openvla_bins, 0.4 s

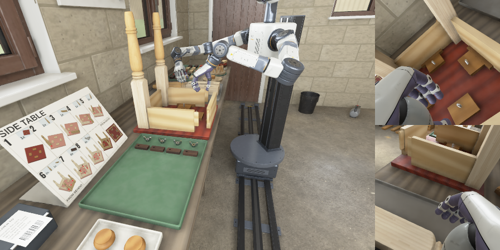R -12 -352 1517, 44 83 34, -22 47 -86, 74, tips 15 2 124, 21 91 126, 4 91 126, -13 91 121, -28 93 108. L 82 -194 1056, 10 87 48, 94 7 -32, 32, tips 15 -23 124, 21 -70 125, 4 -70 125, -12 -71 121, -28 -73 109. Base. Camera 1284, -3 -88 -47

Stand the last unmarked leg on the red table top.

147 155 144 129 139 132 160 128 139 128 128 123 128 128 124 128 128 126 128 128 127 128 128 128 128 128 128 128 85 128 128 128 128 128 128 128 128 128 128 128 128 128 128 128 128 128 128
